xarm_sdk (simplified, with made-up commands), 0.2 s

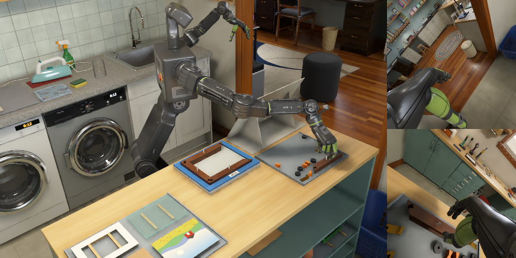R 548 -631 73, -1 0 -100, 37 -93 -1, 38, tips 15 21 124, 24 74 126, 7 74 126, -10 40 66, -21 39 59. L 508 337 331, 0 0 -100, -100 0 0, 96, tips 15 12 123, 21 -106 124, 4 -106 125, -13 -107 122, -28 -104 102. Base. Camera -333 -1862 1061, 19 84 -50, 96 -26 -6
right.set_servo_cartesian([548.1, -630.6, 73.4, -179.7, 0.4, 21.7])
right.set_gripper_position(337)
right.move_thumb(15.4, 20.5, 124.3)
right.move_index(24.1, 73.6, 125.6)
right.move_middle(6.5, 73.6, 125.6)
right.move_ring(-9.6, 40.3, 66.1)
right.move_little(-20.9, 38.7, 59.3)
left.set_servo_cartesian([508.0, 337.2, 330.6, 179.9, 0.0, -90.0])
left.set_gripper_position(850)
left.move_thumb(15.0, 12.0, 123.1)
left.move_index(21.1, -105.6, 124.2)
left.move_middle(3.9, -106.2, 125.3)
left.move_ring(-12.6, -106.9, 121.5)
left.move_little(-28.2, -104.4, 102.2)
base.move(0.0, 0.0, 0.0)

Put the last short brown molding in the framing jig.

right.set_servo_cartesian([547.5, -630.7, 73.8, -179.7, 0.4, 21.7])
right.set_gripper_position(340)
right.move_thumb(15.4, 20.6, 124.3)
right.move_index(24.1, 73.4, 125.6)
right.move_middle(6.5, 74.0, 125.5)
right.move_ring(-9.7, 40.2, 65.4)
right.move_little(-20.7, 38.6, 59.2)
left.set_servo_cartesian([508.3, 337.4, 330.5, 179.9, -0.1, -90.0])
base.move(-0.1, -0.1, 0.0)
